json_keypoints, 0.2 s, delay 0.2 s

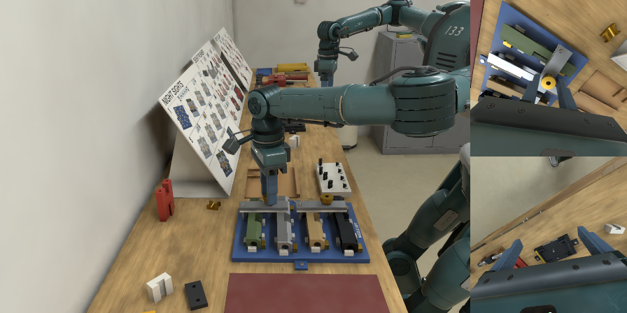R 391 -330 123, 0 0 -100, 15 99 0, 110. L 505 299 72, 0 0 -100, 42 -91 0, 34. Base. Camera 387 1065 510, 22 -89 -41, -98 -21 -6
{"right": {"points": [390.4, -330.0, 243.4, 381.0, -394.7, 123.6, 400.1, -266.1, 123.2]}, "left": {"points": [505.3, 299.4, 192.3, 516.7, 274.6, 72.3, 493.8, 323.8, 72.3]}, "base": [0.0, 0.0, 0.000]}

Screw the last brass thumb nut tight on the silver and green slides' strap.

{"right": {"points": [390.5, -329.9, 243.2, 381.1, -394.7, 123.4, 400.2, -266.1, 122.9]}, "left": {"points": [505.0, 299.3, 192.0, 531.3, 291.9, 72.0, 478.8, 306.1, 71.9]}, "base": [0.0, 0.2, 0.000]}
